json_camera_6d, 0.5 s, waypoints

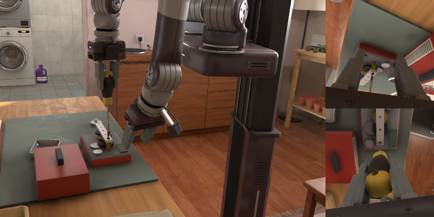R -160 -71 961, -5 94 33, 84 -14 53, 33. L -71 85 884, -33 71 62, -80 15 -59, 49. Base. Camera 1331, 4 -95 -31
{"right": {"position": [-0.160, -0.071, 0.961], "rotation": [-0.543, -0.298, 0.785, 0.838, -0.142, 0.526], "gripper": 0.033}, "left": {"position": [-0.071, 0.085, 0.884], "rotation": [0.508, 0.691, -0.515, -0.795, 0.146, -0.589], "gripper": 0.049}, "base": [0.000, 0.000, 0.000]}

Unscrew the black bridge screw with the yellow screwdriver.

{"right": {"position": [-0.160, -0.072, 0.961], "rotation": [0.578, -0.255, 0.775, 0.815, 0.216, -0.537], "gripper": 0.000}, "left": {"position": [-0.071, 0.085, 0.884], "rotation": [0.508, 0.690, -0.515, -0.795, 0.146, -0.589], "gripper": 0.049}, "base": [0.000, 0.000, 0.000]}
